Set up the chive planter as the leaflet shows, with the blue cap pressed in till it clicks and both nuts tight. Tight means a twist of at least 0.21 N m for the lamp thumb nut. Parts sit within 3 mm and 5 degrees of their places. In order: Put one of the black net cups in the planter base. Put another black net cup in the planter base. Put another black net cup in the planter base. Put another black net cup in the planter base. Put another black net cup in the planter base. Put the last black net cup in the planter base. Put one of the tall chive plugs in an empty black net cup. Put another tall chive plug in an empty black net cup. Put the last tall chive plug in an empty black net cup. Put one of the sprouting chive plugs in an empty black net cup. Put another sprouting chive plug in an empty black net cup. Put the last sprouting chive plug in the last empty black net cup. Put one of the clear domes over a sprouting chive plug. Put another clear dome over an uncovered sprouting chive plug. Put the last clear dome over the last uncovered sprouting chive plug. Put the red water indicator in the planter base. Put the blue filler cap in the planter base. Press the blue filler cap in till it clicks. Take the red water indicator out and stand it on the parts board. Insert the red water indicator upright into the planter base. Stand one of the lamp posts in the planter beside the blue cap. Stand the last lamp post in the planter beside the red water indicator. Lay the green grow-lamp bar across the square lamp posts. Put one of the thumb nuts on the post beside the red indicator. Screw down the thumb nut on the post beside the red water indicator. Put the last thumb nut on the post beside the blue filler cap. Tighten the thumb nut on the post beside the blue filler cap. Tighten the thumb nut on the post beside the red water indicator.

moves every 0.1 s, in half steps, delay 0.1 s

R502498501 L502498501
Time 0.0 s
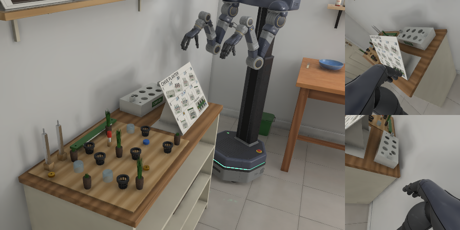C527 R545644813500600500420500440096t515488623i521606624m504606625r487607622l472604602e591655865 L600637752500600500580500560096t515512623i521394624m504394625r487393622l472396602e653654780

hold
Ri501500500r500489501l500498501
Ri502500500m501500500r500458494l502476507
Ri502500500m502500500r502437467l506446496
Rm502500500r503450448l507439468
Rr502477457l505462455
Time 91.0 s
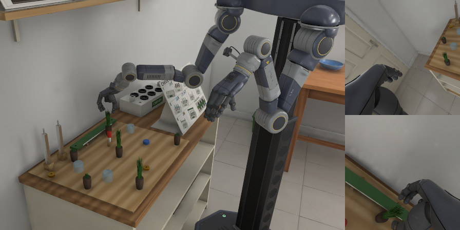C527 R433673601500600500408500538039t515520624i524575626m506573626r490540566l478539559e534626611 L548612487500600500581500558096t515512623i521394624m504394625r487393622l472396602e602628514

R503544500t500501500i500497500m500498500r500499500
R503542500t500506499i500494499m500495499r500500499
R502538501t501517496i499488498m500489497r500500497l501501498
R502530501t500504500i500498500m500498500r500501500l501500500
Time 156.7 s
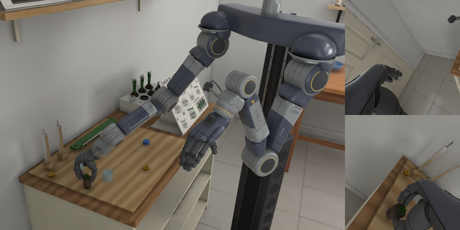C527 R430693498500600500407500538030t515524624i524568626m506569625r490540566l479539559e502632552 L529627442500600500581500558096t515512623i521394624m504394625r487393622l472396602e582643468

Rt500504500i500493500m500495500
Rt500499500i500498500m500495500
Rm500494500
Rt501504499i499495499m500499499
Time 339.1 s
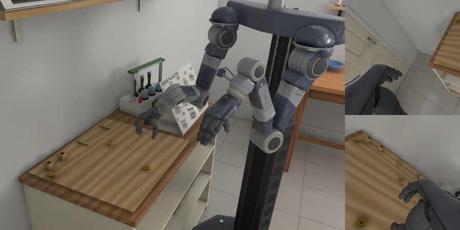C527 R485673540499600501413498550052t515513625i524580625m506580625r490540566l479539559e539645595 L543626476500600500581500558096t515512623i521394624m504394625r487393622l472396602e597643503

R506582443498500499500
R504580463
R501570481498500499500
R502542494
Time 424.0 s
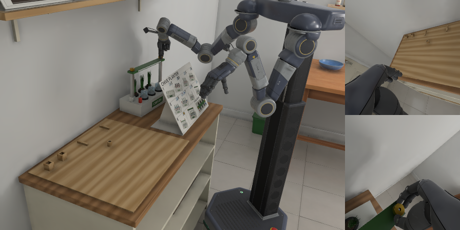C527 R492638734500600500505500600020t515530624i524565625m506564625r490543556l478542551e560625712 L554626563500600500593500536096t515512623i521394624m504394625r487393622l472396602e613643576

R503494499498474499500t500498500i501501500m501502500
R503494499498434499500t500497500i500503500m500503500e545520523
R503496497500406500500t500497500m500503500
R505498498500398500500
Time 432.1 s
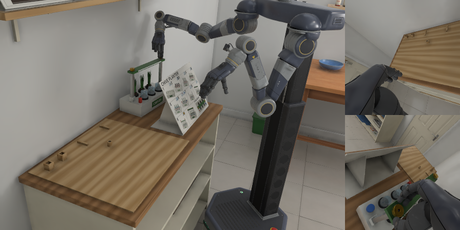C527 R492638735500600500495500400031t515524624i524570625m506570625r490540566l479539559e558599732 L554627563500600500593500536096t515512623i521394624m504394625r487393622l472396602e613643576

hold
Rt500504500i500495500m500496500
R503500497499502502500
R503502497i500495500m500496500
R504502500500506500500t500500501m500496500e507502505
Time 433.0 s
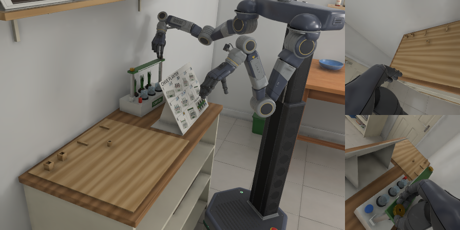C527 R492639735500600500468501405019t514530624i524564625m506563624r490540564l479539558e567609734 L554626564500600500593500536096t515512623i521394624m504394625r487393622l472396602e613643576

R503498497500604500500m500493498r500500497
R503498497500604500500t504518495i499488497l500500498e562566478
R503498497500604500500t504518494r500500497l500500498
R501498496500606500500t504516495i499490497m500494498l500500498
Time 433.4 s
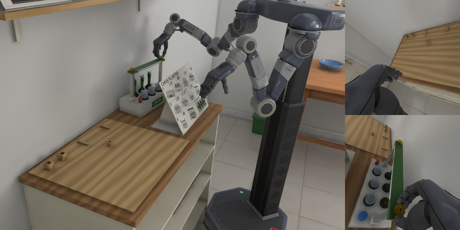C527 R493639735501600500410501456019t513530624i524563625m506563624r491540561l479540555e581624729 L554626563500600500593500536096t515512623i521394624m504394625r487393622l472396602e613643576

R501498498500606500500t504513496i498492497m500496498r500501497l500500498
R501498496500604500500t504510497i498494498m500497499l500501498
R503498497500604500500t504509498i498495498m500498499r499501498l500501498
R503498497501606498500r499501498e466502477
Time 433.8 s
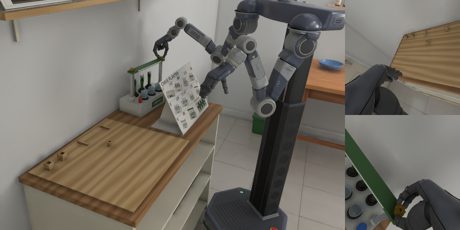C527 R492639735500600499406500534020t513529624i524564625m506563624r491541558l479540552e581631721 L554626564500600500593500536096t515512623i521394624m504394625r487393622l472396602e613643576

R501498496501606498500t504511497i499493498m500497499l500501499
R501498498501606498500t504512497i499492498m500496499r500501499
R501498498501606498500t504513497i499491498r500502499e424472480
R501498496501598498500t504514496i498490497m500495498
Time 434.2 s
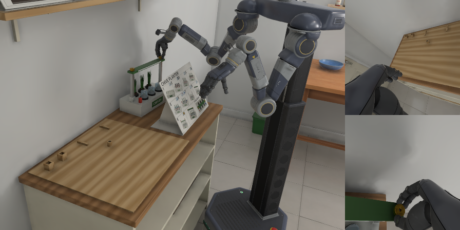C527 R492639735499600499460501592020t514529624i524564625m506563624r490542556l478542551e568628716 L554626564500600500593500536096t515512623i521394624m504394625r487393622l472396602e613643576

R503498497501560498500
R503498497501520496500t504513497i498491498m500496499
hold
Rt503508499i499494499m500498500
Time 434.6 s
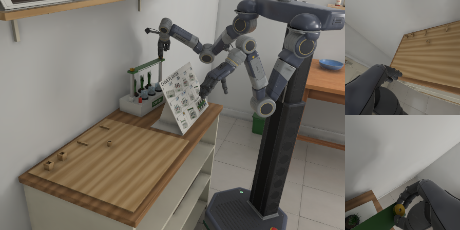C527 R492639735500600500496500600019t515529624i524564626m506563624r490543556l478542551e563625714 L554626564500600500593500536096t515512623i521394624m504394625r487393622l472396602e613643576

R503498497t503507498m500499499
Rt502505499i499495499m500499500r500500501
Rt501503499i500497499m500499500
R503494497t500501500i500499500m500499500r500500499
R503494497500476500500t500499500i500501500m500501500r500500499
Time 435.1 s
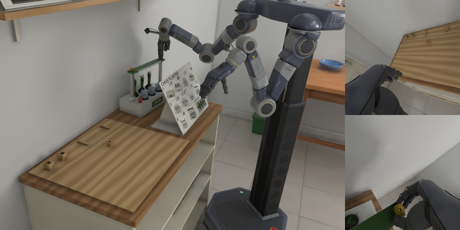C527 R492639735500600500495500600021t515528624i524565626m506563625r490543556l478542551e562625714 L554626564500600500593500536096t515512623i521394624m504394625r487393622l472396602e613643576

R503494499499436502500t500497500i499503500m500503500e545518521
R504496500499410502500t500496500i499504500m500504500
R505498498500402500500t500496500i500505500m500504500r500499502l500499501
R503498499500400500500t500498500i500503499m500504500r500497503l501497503
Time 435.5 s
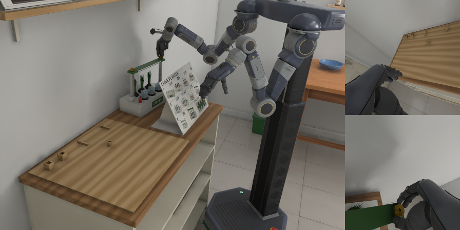C527 R492638734500600500447501585028t515525624i523568626m506567625r490543556l478542551e574630718 L554626564500600500593500536096t515512623i521394624m504394625r487393622l472396602e613643576

R503498499500400500500m500502500r500499505l501498505e548504525
R503498499499402502500i500500499r500499503
R502498501499402502500r500501505l500500502
R504498501499402502500i500499500r500499505l500500502
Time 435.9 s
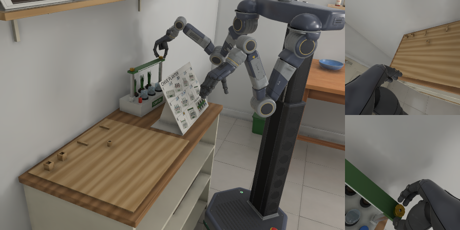C527 R492638734501600500403501525032t515524624i523570625m506570625r490541561l479539556e582629724 L554626564500600500593500536096t515512623i521394624m504394625r487393622l472396602e613643576

R504498501498402499500
R502498501498400499500r500500502l500500502
R503498499497400501500r500500501l500500502
R503496499499402502500e452436531
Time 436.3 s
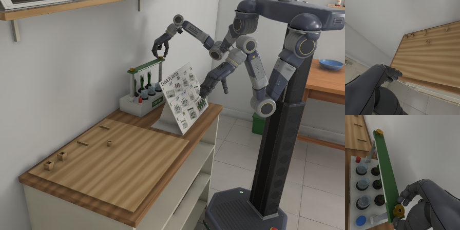C527 R492638735501600501413501451031t515523624i523570625m506570625r490541565l478539558e577620731 L554626564500600500593500536096t515512623i521394624m504394625r487393622l472396602e613643576

R503496499500402500500
R504498500500400500500
R503498497499400502500
R503496497499424502500
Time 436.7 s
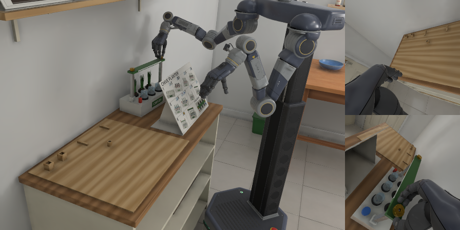C527 R492638735500600500471500404031t515523624i523570625m506570625r490540566l478539559e562603733 L554626564500600500593500536096t515512623i521394624m504394625r487393622l472396602e613643576

R503496499500464500500
hold
hold
hold
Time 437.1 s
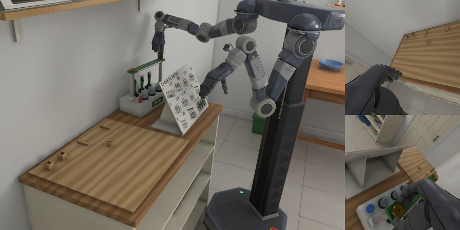C527 R492638734500600500496500400031t515523624i523570625m506570625r490540566l478539559e558599732 L554627563500600500593500536096t515512623i521394624m504394625r487393622l472396602e613643576

hold
R503500497500502500500t500504500i500497500m500496500
R501502496t500505500i500496500m500495500
R503502499500504500500t500505500i500496500m500495500
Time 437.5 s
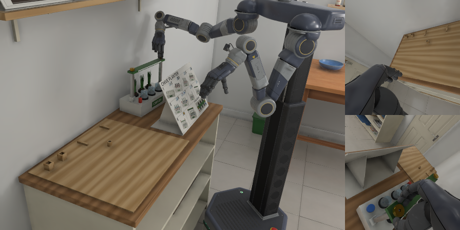C527 R492638734500600500495500400028t515525624i523568625m506568625r490540566l478539559e558599732 L554627564500600500593500536096t515512623i521394624m504394625r487393622l472396602e613643576

R503502499502508501500i500499500m500499500
R503500497500524500500t501512497i500496499m500496498r500500498l501500499
R503498497500546500500t502517495i499493498m500494497r500500497l501500497
R503498499500572500500t501511496i499495498m500496498e560556510
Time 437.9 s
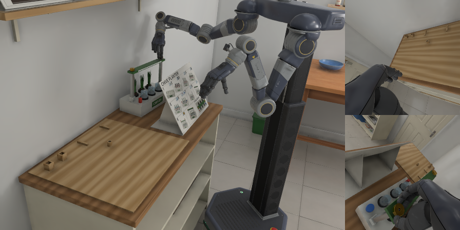C527 R492639735501600500481500402021t515529624i524566625m506564624r490540565l479539558e563605733 L554626564500600500593500536096t515512623i521394624m504394625r487393622l472396602e613643576

R503498497499590502500t502513496i499493498m500495498r500500497l501500497
R504498495499596502500t502515496i499492498m500494498r500500497
R504498495500598500500t503520494i499490498m500492498l500501498
R501498496500600500500t504524492i498489497m500491497r500500497l500500498
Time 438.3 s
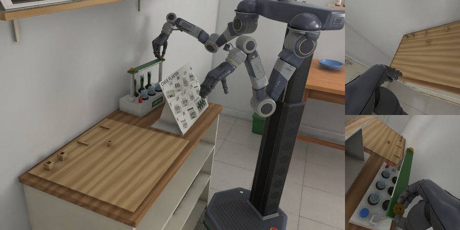C527 R492639735500600500424500435019t514529624i524565625m506563624r491540561l479539555e578620731 L554626564500600500593500536096t515512623i521394624m504394625r487393622l472396602e613643576

R501498496500600500500l500500498e537548471
R501498496500598500500t505522493r499501497l500501498
R502498494500598500500t505519495i499491498m499493498
R500498494501598498500t505516495i499493498m499495498l500501499
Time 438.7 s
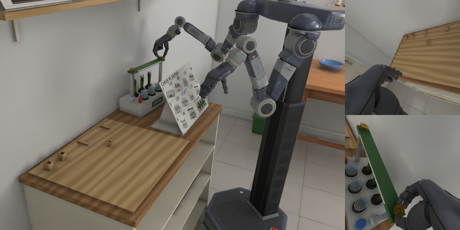C527 R493639735500600499400500506019t513529624i523564625m507562624r490541558l479540552e583629724 L554626564500600500593500536096t515512623i521394624m504394625r487393622l472396602e613643576

R500498494503592499500t504515496i500494498r500501499l500501499
R500498496502556501500t504511497i500495498m500496498r500501499e483500489
Rt504509498i500495499m500497499l500501499
R501500496501502498500i499495499r500501499
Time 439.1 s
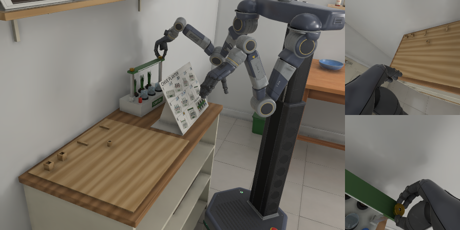C527 R492639735499600500417499556020t513530624i524565625m506563625r490542557l478541551e580631721 L554626564500600500593500536096t515512623i521394624m504394625r487393622l472396602e613643576

Rt504510498i499494499m500496499
Rt503508498i499495499m500497499
R502496494t501503500i500498500m500499500
R502494494501490498500t500499500i500501500m500501500r500499500
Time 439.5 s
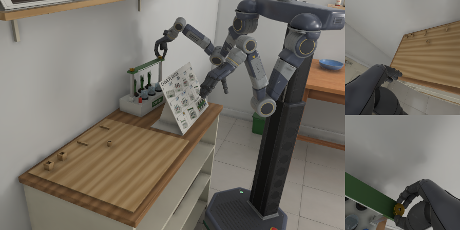C527 R492639735499600500417500556020t514529624i524565626m506563625r490542556l478542551e580630721 L554626564500600500593500536096t515512623i521394624m504394625r487393622l472396602e613643576

R500496496501456498500t500498500i500502500m500502500
R501498496501420498500t500497500i500504500m500503500
R504498500500404500500t501497500m500503500
R506498502500402500500
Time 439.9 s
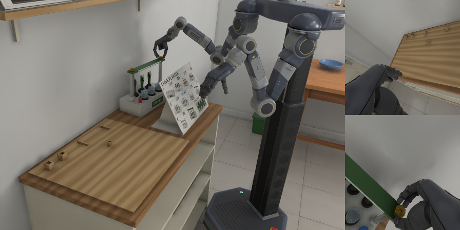C527 R492638734501600500402501518027t513526625i524568626m506567625r490542556l478542551e583628725 L554627563500600500593500536096t515512623i521394624m504394625r487393622l472396602e613643576

R504498501500402500500m500502500r500499502l500499501
R502498501500402500500t501499500r500499506l500499503e473448539
R503498499500400500500m500501500r500499505l500499503
R504498500498408499500l501498506
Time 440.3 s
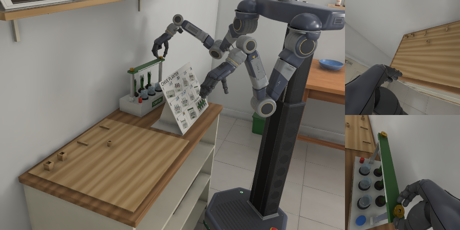C527 R492638735501600501416501446030t514524625i524569626m506569625r490540560l478541553e577618733 L554626564500600500593500536096t515512623i521394624m504394625r487393622l472396602e613643576

R503496497497444501500r500500502l500499503
R503496497499482502500r500500502l500500503
Rr500500502l500500502
R504498500r500500502
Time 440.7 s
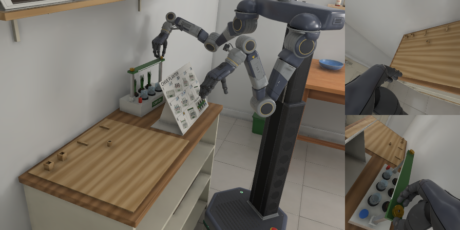C527 R492638734500600500440500420031t515524625i524569626m506569625r490540563l478540557e573613734 L554627564500600500593500536096t515512623i521394624m504394625r487393622l472396602e613643576

R504500500500500500500t500505500i500494500m501496500r500500503l501499502
R502502501t500506500m501495500
R502504501i500493500m500495500
R503502499t501500500i500493500m500495500
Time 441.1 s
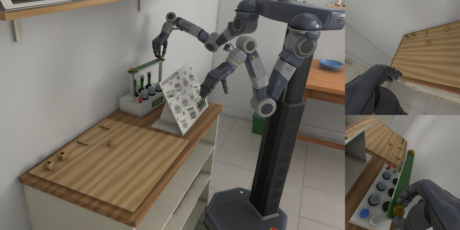C527 R492639735500600500440500420023t515527625i524564626m507566625r490540566l479539559e573613734 L554626564500600500593500536096t515512623i521394624m504394625r487393622l472396602e613643576

Rt501505499i499496499m500497499
R504500500t502518495i498492497m500493497r500500498l500501498
R504500500500504500500t503529489i497489495m499490495r500500497l501500497
R503500499500524500500t503531488i498487495m499488495l501500497
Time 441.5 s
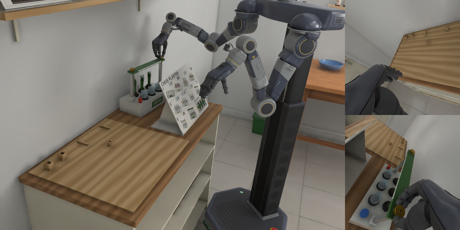C527 R492639735500600500439500421019t515528624i524562626m507563625r490540565l479539558e573614734 L554627563500600500593500536096t515512623i521394624m504394625r487393622l472396602e613643576

R503498499500544500500t503530488i498485495m499486494r500500497l501500497
R504498500500556500500t503529489r500500497
R503498499502560501500r500500497l500500498e533534487
R503498499502562501500r500500497l500500498
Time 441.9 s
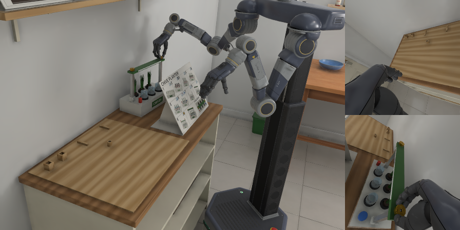C527 R492639735500600500416500446018t514530624i525561625m506564625r490540561l479539555e580621731 L554626564500600500593500536096t515512623i521394624m504394625r487393622l472396602e613643576

R503498499500562500500
R503498499500558500500r500501497l500501498
R503498499500556500500
R504498500500554500500
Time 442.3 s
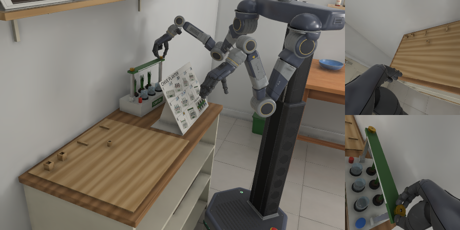C527 R492639735500600500401500489018t514530624i525561625m506564625r491540558l479540553e583627727 L554626563500600500593500536096t515512623i521394624m504394625r487393622l472396602e613643576

R503498499500550500500r499501499l500501499e502512488
R503498499500530500500
R503498499500510500500
Rr500501499l500501499
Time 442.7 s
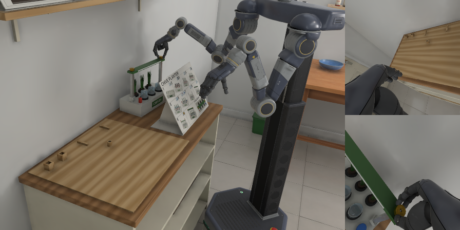C527 R492639735500600500402500518018t514530624i525561625m506564625r490541557l478541552e584629725 L554627563500600500593500536096t515512623i521394624m504394625r487393622l472396602e613643576

hold
hold
R503498499500502500500
R503498499500508500500
R505498498500526500500
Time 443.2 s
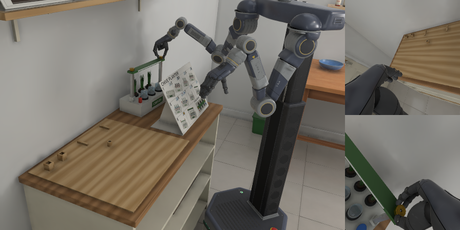C527 R492639735500600500402500520018t514530624i525561625m506564625r490542556l478542551e583629725 L554626564500600500593500536096t515512623i521394624m504394625r487393622l472396602e613643576

R505498498500544500500
R503498499500552500500
R503498499500550500500
R503498499500532500500t505529489r500501500
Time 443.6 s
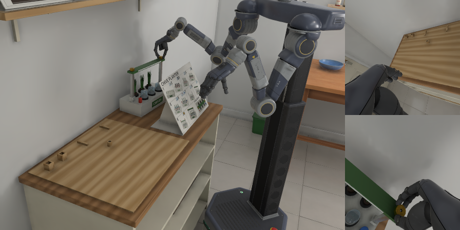C527 R492639735500600499413500550018t514530624i525561625m506564625r490542556l478542551e580631721 L554626563500600500593500536096t515512623i521394624m504394625r487393622l472396602e613643576

hold
hold
hold
hold
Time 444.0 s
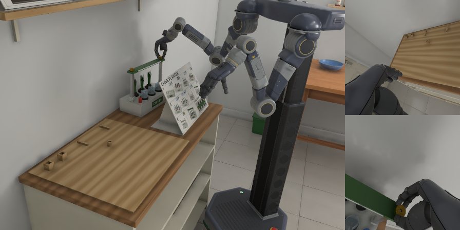C527 R492639735500600499418500558018t514530624i525561625m506564625r490543556l478542551e580631721 L554626564500600500593500536096t515512623i521394624m504394625r487393622l472396602e613643576

hold
R504498500
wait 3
R504498500500502500500
R504498500500508500500
R503498499500526500500e487494501
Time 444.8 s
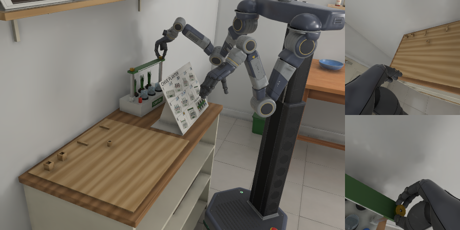C527 R493639735500600500420500560018t514530624i525561626m506564625r490543556l478542551e580631721 L554626563500600500593500536096t515512623i521394624m504394625r487393622l472396602e613643576

R503498499500546500500
R503498499500554500500t506529488i497486494
R503498499500550500500
R504498500501530498500
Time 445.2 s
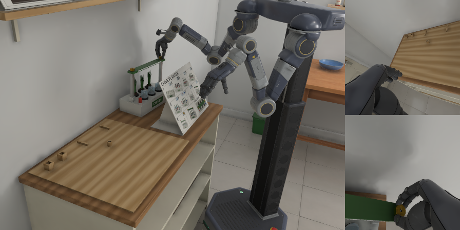C527 R492639735500600499447500585018t515530624i525561625m506564625r490543556l478542551e574629719 L554627563500600500593500536096t515512623i521394624m504394625r487393622l472396602e613643576

R504496500501510498500
hold
hold
R504498500500502500500
R503498499500508500500
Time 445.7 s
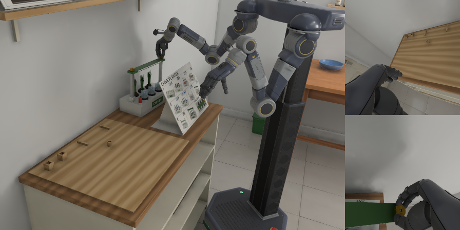C527 R493639735500600500451501587018t515530624i525561625m506564625r490543556l478542551e572629719 L554626564500600500593500536096t515512623i521394624m504394625r487393622l472396602e613643576

R503496499500526500500
R503498499500544500500
R503498499502554501500e463482490
R505496498502552501500
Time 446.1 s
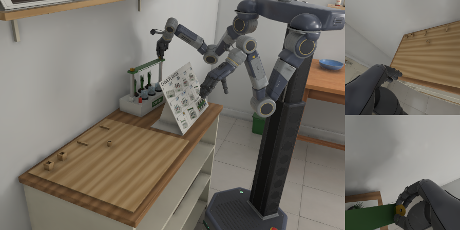C527 R492639735500600500473501596018t515530624i525561625m506564625r490543556l478542551e566626717 L554626564500600500593500536096t515512623i521394624m504394625r487393622l472396602e613643576

R504496500500532500500
hold
hold
hold
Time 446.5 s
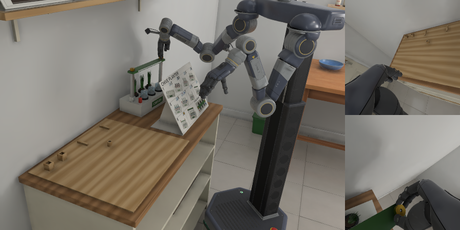C527 R492639735500600500492500600018t515530624i525561625m506564625r490543556l478542551e564625716 L554627564500600500593500536096t515512623i521394624m504394625r487393622l472396602e613643576

Rt502515496i498493498m500492497
R504494500500498500500t500501500i500499500m500499500
R503492499500496500500t500499500i500502500m500501500
R503492499499490502500t500498500i500503500m500503500
R503494499499460502500t500498499i500504499m500504499
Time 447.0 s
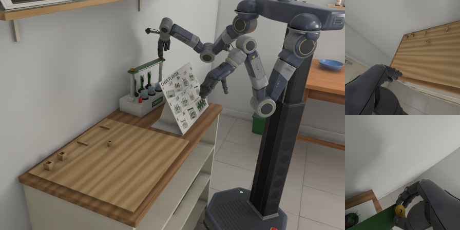C527 R492638735500600500490500599022t514527625i525562625m506565626r490543556l478542551e564625716 L554626564500600500593500536096t515512623i521394624m504394625r487393622l472396602e613643576

R505498498500428500500t500496500i500506500m500505500r500499502l500499501
R505498498500414500500m500503500r500498504l501497503e560520523
R504498500500410500500i499504500r500499503l500499504
R503498499500410500500t501500500i499502500r500499506l500499503
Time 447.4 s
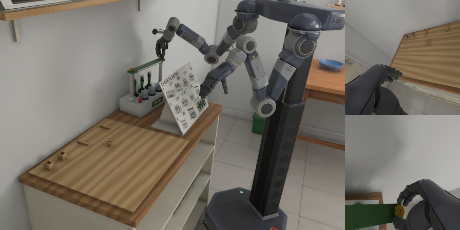C527 R493638735501600500440501580031t514524624i525568625m506570625r490541559l478540553e576629721 L554626564500600500593500536096t515512623i521394624m504394625r487393622l472396602e613643576

R501500496499410502500l500499505e542502520
R501500496499410502500r500499505
R503498499499412502500r500500502l501500504
R504496500497412501500r500500502l501500502
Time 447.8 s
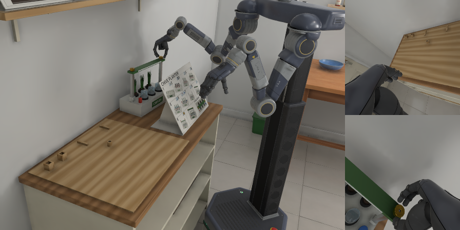C527 R493638735501600501403501523031t515524624i524570625m506570625r490540565l478539558e583628725 L554626564500600500593500536096t515512623i521394624m504394625r487393622l472396602e613643576

R504496500497416501500
R503498499499448502500
hold
R503498497500498500500
